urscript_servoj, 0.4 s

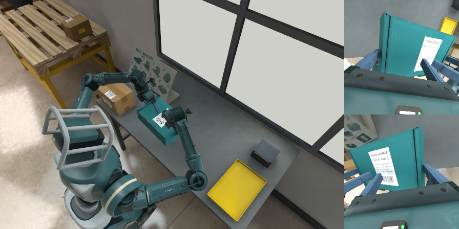R joints 87 32 -51 101 94 -103 71, 457 -89 288, 17 37 -91, -1 -92 -38, 110. L joints 107 36 -81 94 112 -84 58, 471 71 286, 10 -39 -91, -11 -92 38, 110. Torso joints 303. Base. Camera -10 -568 1234, 43 43 -79, 70 -71 -1
servoj([1.5137, 0.5672, -0.8878, 1.7668, 1.6347, -1.7977, 1.2432]) # right
rq_move(0) # right
servoj([1.8753, 0.6263, -1.4151, 1.6438, 1.9540, -1.4744, 1.0047]) # left
rq_move(0) # left
set_torso([0.303])
set_base([0.000, 0.000, 0.0000])

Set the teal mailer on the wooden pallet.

servoj([1.4997, 0.5641, -0.8767, 1.7772, 1.6393, -1.7634, 1.2448]) # right
servoj([1.8648, 0.6267, -1.4035, 1.6541, 1.9659, -1.4435, 1.0063]) # left
set_base([-0.003, 0.024, 0.0000])
